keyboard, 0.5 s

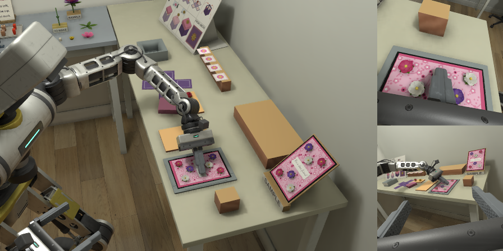R -251 749 533, 66 7 75, 75 2 -66, 110. L 44 904 842, 22 64 -73, -96 1 -28, 0. Base. Camera 929, 0 65 76, 100 0 0

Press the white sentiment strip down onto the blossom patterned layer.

L> a11 r42 w18 q3 z43
